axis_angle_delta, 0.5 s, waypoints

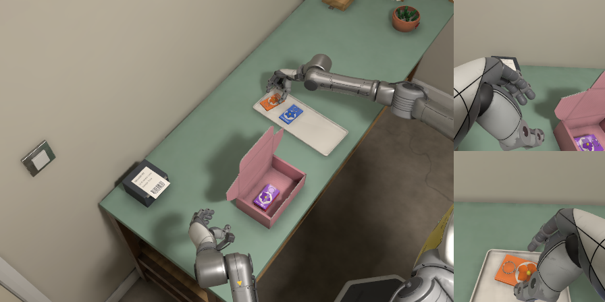R 858 -351 48, 12 49 -86, 95 -31 -4, 36, tips 13 15 134, 16 86 136, 7 47 80, -11 43 71. L 643 270 217, 0 -74 -67, -100 -1 0, 48, tips 13 -19 134, 25 -83 135, 6 -83 135, -11 -84 131. Base. Camera 228 713 1500, 35 -43 -83, -79 -61 -3

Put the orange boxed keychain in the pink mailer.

right position: 0.2 0.7 -2.7; rotation: -0.53 -0.58 -0.62 0.3; gripper: 3.6; thumb: 0.0 0.0 0.0; index: 0.0 -0.1 0.0; middle: 0.0 0.0 0.0; ring: 0.0 0.1 -0.1
left position: -0.1 0.0 0.1; rotation: -0.23 -0.94 -0.25 0.8; gripper: 4.8; thumb: 0.0 0.0 0.0; index: 0.0 0.0 0.0; middle: 0.0 0.0 0.0
base: 0.0 0.0 0.0
